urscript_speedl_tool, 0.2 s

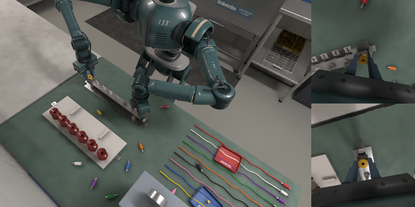R -283 762 679, 0 100 0, 61 0 79, 28. L -6 762 469, 0 100 0, 39 0 -92, 28. Base. Camera 834, 7 82 57, 100 -9 0

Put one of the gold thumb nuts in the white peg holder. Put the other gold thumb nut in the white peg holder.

speedl(in_tool([0.000, 0.000, 0.000, 0.00, 0.00, 0.00]), a=5) # right
rq_move(255) # right
speedl(in_tool([0.000, 0.000, 0.000, 0.00, 0.00, 0.00]), a=5) # left
rq_move(255) # left
set_base([0.000, 0.000, 0.00])
